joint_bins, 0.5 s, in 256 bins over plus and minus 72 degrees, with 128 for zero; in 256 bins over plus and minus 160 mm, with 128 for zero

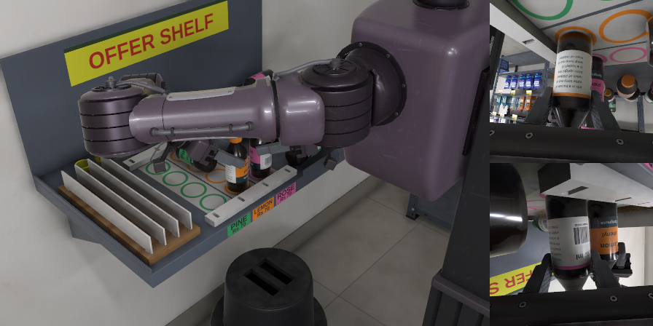R joints 60 50 -124 124 47 -21 45, 415 8 83, 69 69 -21, -71 71 0, 48. L joints 86 48 -106 93 -53 49 23, 419 87 86, -41 -71 -57, 87 -50 0, 48. Torso joints 769. Base. Camera -314 784 743, 59 -58 -56, -71 -70 -2

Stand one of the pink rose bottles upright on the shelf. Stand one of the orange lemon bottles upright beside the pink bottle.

128 128 128 127 128 128 128 154 128 128 128 127 128 128 127 145 128 128 128 128
